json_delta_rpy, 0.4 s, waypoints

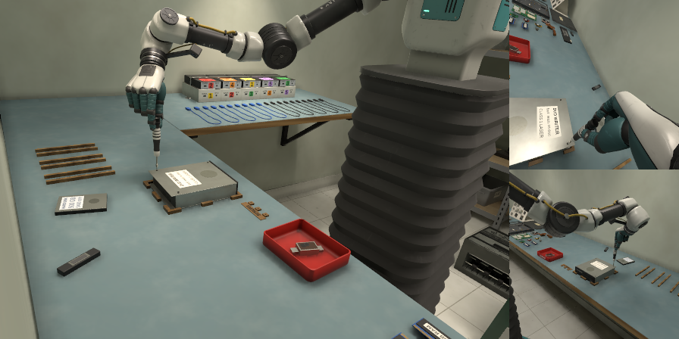R 556 -400 960, 3 15 -99, 73 68 12, 2, tips 22 36 125, 15 62 125, 6 43 66, -9 41 58, -20 38 54. Base. Camera 968 363 1226, -65 -65 -40, -73 67 9

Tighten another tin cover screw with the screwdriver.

{"arm": {"position": {"x": 0.9, "y": 0.1, "z": 2.2}, "grip": 0.00, "thumb": {"thumb_x": -1.5, "thumb_y": 12.1, "thumb_z": -3.8}, "index": {"index_x": 2.0, "index_y": -12.4, "index_z": -3.8}, "middle": {"middle_x": -0.1, "middle_y": 0.0, "middle_z": 0.0}, "ring": {"ring_x": -0.2, "ring_y": 0.1, "ring_z": -0.3}, "little": {"little_x": 0.3, "little_y": 0.8, "little_z": 0.5}}}
